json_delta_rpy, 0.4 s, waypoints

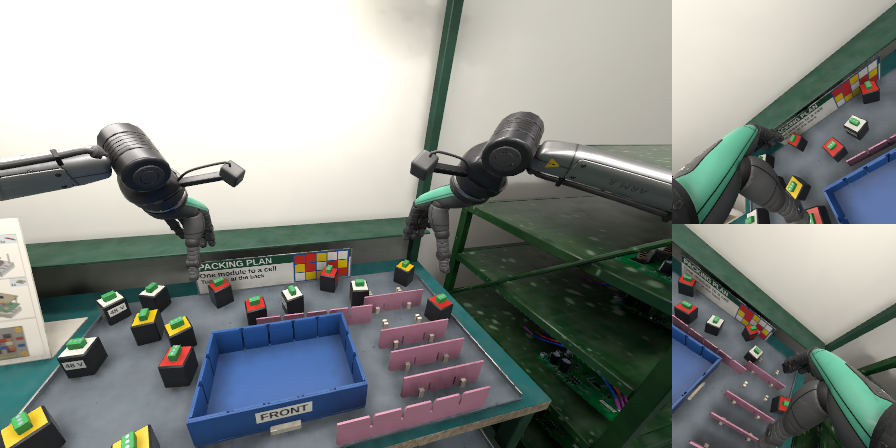R 494 -284 273, 0 0 -100, 100 0 0, 96, tips 15 -12 123, 21 106 124, 4 106 125, -13 107 122, -28 104 102. L 590 114 249, 0 0 -100, -100 0 0, 96, tips 15 12 123, 21 -106 124, 4 -106 125, -13 -107 122, -28 -104 102. Base. Head -14 18. Camera 139 -23 498, 88 -23 -41, -24 -97 2

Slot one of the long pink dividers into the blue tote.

{"right": {"position": {"x": -2.7, "y": 0.7, "z": 1.7}, "rotation": {"roll": 0.0, "pitch": -0.2, "yaw": 0.0}}, "left": {"position": {"x": -2.5, "y": 0.6, "z": 1.7}, "rotation": {"roll": 0.0, "pitch": -0.2, "yaw": 0.0}}, "base": {"forward": 15.3, "left": -6.7, "turn_left": -0.9}}
